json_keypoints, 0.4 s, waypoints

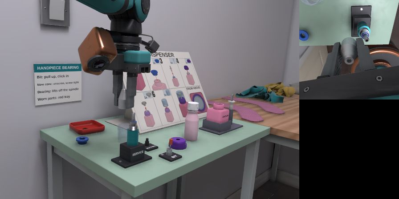R 709 67 139, 0 1 -100, -12 -99 -1, 25. Camera 176 -261 267, 88 43 -19, 45 -89 5
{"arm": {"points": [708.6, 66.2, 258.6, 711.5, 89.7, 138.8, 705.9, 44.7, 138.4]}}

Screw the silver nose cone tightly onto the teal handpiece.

{"arm": {"points": [703.1, 36.1, 260.8, 703.8, 46.1, 140.8, 701.8, 26.2, 140.8]}}
